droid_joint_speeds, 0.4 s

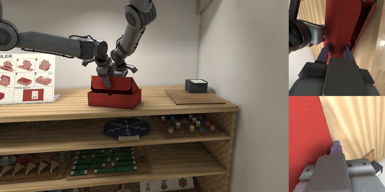R joints 40 2 -50 39 -22 -46 -19, 628 -74 76, 38 1 -93, 92 -11 38, 0. L joints 13 0 -55 79 33 -59 -70, 496 -37 136, 58 -5 -82, -81 6 -58, 49. Torso joints 757. Base. Camera -542 -363 324, 96 13 -24, 14 -99 0

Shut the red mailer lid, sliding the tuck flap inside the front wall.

[0.00, 0.00, 0.00, 0.00, 0.00, 0.00, 0.00, 1.00, -0.05, 0.03, -0.15, -0.17, 0.12, 0.38, 0.11, 0.49, 0.000, 0.000, 0.000, 0.000]
